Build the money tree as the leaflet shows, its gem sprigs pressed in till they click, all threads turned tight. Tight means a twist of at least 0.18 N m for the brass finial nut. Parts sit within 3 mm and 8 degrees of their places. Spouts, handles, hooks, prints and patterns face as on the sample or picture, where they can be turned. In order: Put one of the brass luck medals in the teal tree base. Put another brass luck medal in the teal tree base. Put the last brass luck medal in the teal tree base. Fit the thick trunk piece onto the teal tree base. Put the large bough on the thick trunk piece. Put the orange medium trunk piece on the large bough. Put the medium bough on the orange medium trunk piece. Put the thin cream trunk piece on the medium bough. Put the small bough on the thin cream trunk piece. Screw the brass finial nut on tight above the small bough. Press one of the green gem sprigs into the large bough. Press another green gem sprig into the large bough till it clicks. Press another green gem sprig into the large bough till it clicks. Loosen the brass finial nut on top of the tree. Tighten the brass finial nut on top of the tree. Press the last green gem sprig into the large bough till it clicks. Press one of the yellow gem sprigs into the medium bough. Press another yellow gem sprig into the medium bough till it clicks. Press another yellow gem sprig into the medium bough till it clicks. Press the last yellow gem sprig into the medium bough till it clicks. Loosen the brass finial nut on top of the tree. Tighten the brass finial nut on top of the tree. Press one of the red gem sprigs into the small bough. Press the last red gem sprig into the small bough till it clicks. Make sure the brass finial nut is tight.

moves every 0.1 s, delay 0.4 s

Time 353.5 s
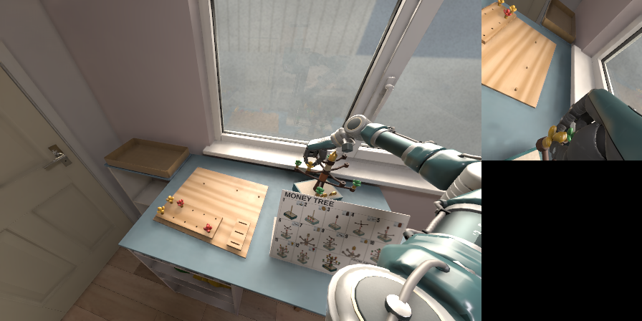C540 R575615382498600502415497553004t516534623i517560625m507545563r490541557l478541551e608558291 E470540

R500507498t501495500i501504499m500499507r500499504l501499503
R500504498t501483501i500515500m500500507r500498508l501497506
R499501497t500481502i499518500m500500509r500499505l501498507
R499498497t500480502i498519501
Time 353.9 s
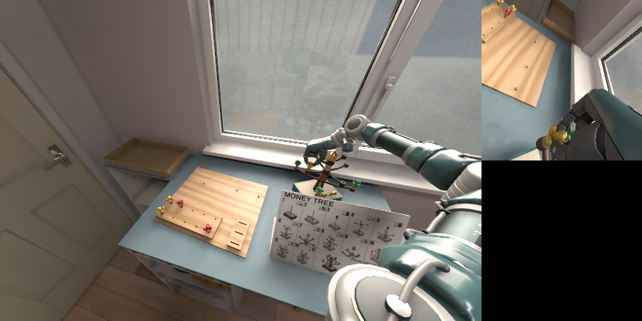C540 R575615381498600502415498553003t515534623i515560625m507545562r490543556l478542551e608558291 E470540

R498494497t500492501i499508500r500500502
R498494497t500499500i500501500r500500502
R498494497i500497500r500500502l500500501
R499487498t500502500r500500502
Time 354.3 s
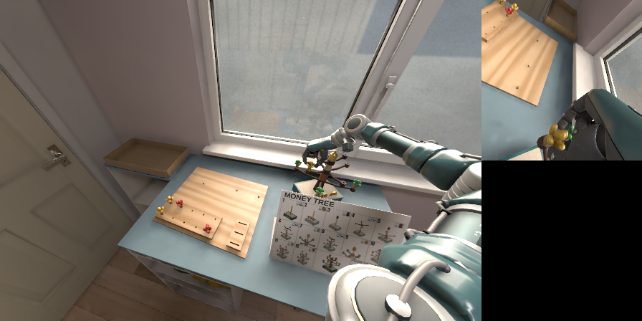C540 R575615380499600500415499552014t515526623i516568625m507544569r490541561l479539555e607557289 E470540

R497479498
R483476498r500499501
R467479497
R455490496500499500500
